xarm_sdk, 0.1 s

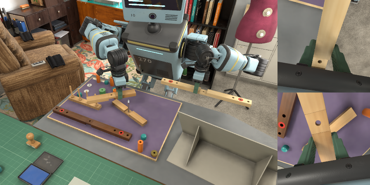R 544 -6 149, 1 -1 -100, -76 -65 0, 33. L 314 330 135, 0 0 -100, -100 -1 0, 33. Base. Camera 1235 411 798, -71 -32 -62, -42 91 1
right.set_servo_cartesian([543.5, -5.9, 148.9, 180.0, -0.6, -49.6])
right.set_gripper_position(257)
left.set_servo_cartesian([313.8, 330.1, 134.7, 179.8, 0.1, -89.5])
left.set_gripper_position(259)
base.move(0.0, 0.0, 0.0)

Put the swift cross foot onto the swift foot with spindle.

right.set_servo_cartesian([518.8, 36.8, 149.9, 179.9, 0.1, -31.6])
right.set_gripper_position(4)
left.set_servo_cartesian([313.6, 330.2, 134.9, 179.7, 0.3, -89.5])
left.set_gripper_position(184)
base.move(-0.1, -0.1, 0.0)
